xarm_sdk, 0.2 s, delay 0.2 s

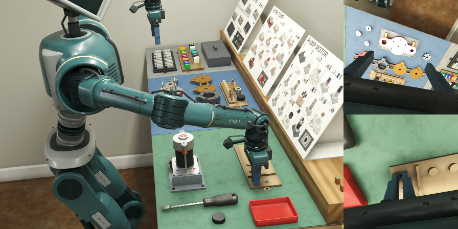R 529 -358 21, 0 0 -100, 6 100 0, 9. L 327 349 302, 0 0 -100, 0 100 0, 110. Base. Camera 153 -1460 845, 10 89 -45, 98 -15 -8
right.set_servo_cartesian([528.5, -358.1, 21.1, -180.0, 0.1, 176.5])
right.set_gripper_position(71)
left.set_servo_cartesian([326.8, 349.2, 302.4, 180.0, 0.0, 180.0])
left.set_gripper_position(850)
base.move(0.0, 0.0, 0.0)

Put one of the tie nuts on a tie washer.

right.set_servo_cartesian([527.5, -357.6, 37.2, -180.0, 0.1, 177.5])
right.set_gripper_position(52)
left.set_servo_cartesian([326.7, 349.3, 302.6, 180.0, 0.0, 180.0])
base.move(-0.1, -0.2, 0.0)
